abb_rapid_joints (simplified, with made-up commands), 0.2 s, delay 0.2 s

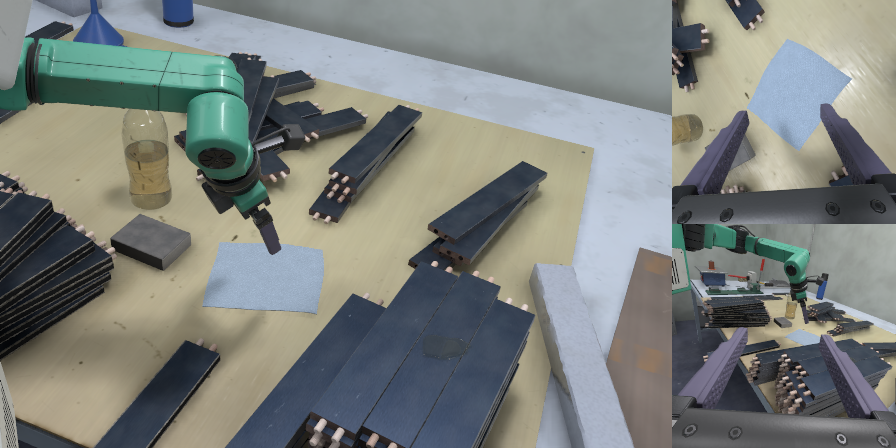R joints 35 60 -45 89 -27 79 -98, 411 -103 292, -16 98 -7, 99 17 4, 80. L joints 78 90 -84 105 -119 72 32, 439 433 141, 32 36 -88, 24 -93 -29, 80. Torso joints 778. Camera 183 -310 755, 36 70 -61, 91 -40 8
T_ROB_R: MoveAbsJ [34.8,60.2,-45.3,89.3,-27.0,78.9,-98.3], v10, fine, tool0;
T_ROB_R: g_MoveTo 80.0;
T_ROB_L: MoveAbsJ [78.4,89.7,-84.3,105.0,-118.5,72.5,32.1], v10, fine, tool0;
T_ROB_L: g_MoveTo 80.0;
Set_torso [778.0];

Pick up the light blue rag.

T_ROB_R: MoveAbsJ [34.8,60.3,-45.3,89.3,-27.0,78.9,-98.3], v10, fine, tool0;
T_ROB_L: MoveAbsJ [71.4,80.5,-86.6,87.5,-113.9,64.7,61.0], v400, fine, tool0;
